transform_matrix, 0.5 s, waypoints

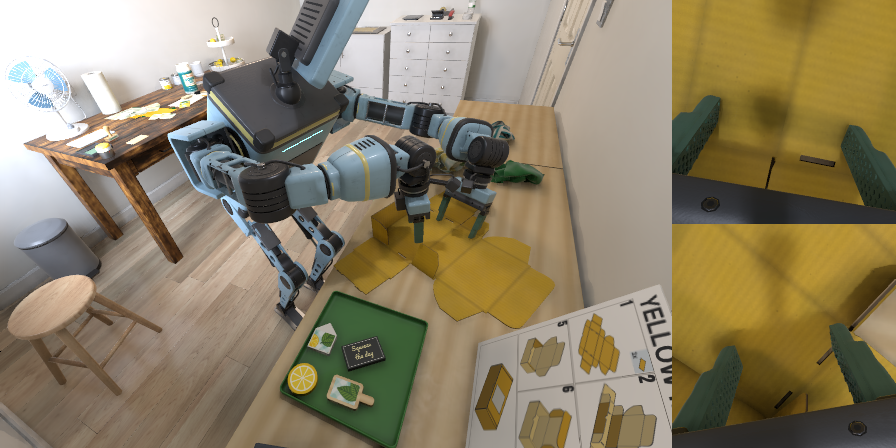R 582 -14 66, 9 8 -99, 67 -75 0, 66. L 641 112 17, -5 -34 -94, -99 16 0, 91. Base. Camera 836 -555 594, -53 54 -66, 75 66 -7
right matrix: 0.740 0.667 0.088 0.582 0.662 -0.745 0.077 -0.014 0.118 0.001 -0.993 0.066; gripper: 0.066
left matrix: -0.150 -0.987 -0.052 0.641 -0.928 0.159 -0.338 0.112 0.342 -0.003 -0.940 0.017; gripper: 0.091
base: 0.000 0.000 0.000

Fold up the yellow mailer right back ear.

right matrix: 0.250 0.967 0.049 0.550 0.955 -0.255 0.150 0.000 0.158 0.009 -0.987 0.050
left matrix: -0.158 -0.986 -0.045 0.641 -0.929 0.164 -0.332 0.112 0.335 -0.010 -0.942 0.000; gripper: 0.092
